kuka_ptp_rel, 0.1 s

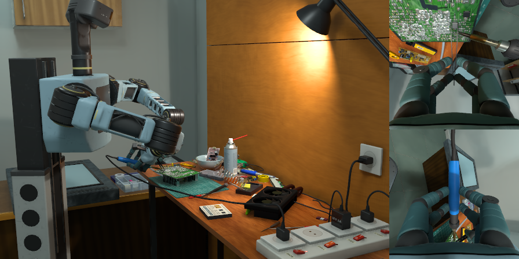R joints 71 -6 -103 84 136 -48 -57, 168 235 102, -71 53 -46, -8 59 80, 13, tips 18 -14 131, 19 15 130, -19 15 130, -19 -15 130. L joints 80 79 -103 135 -102 110 -80, 243 364 90, -38 44 -82, -75 -66 0, 6, tips 19 11 131, 19 -11 131, -19 -8 131, -19 8 131. Torso joints 637. Base. Camera 437 -1431 517, -2 98 -17, 100 1 -1

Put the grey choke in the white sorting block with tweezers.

R: GRIP(0.0)
L: GRIP(8.8)
L: SET_thumb({thumb_x 0.0, thumb_y 4.8, thumb_z 0.8})
L: SET_index({index_x 0.0, index_y -3.0, index_z 0.2})
L: SET_middle({middle_x 0.0, middle_y -4.2, middle_z 2.0})
L: SET_ring({ring_x 0.0, ring_y 4.6, ring_z 2.5})
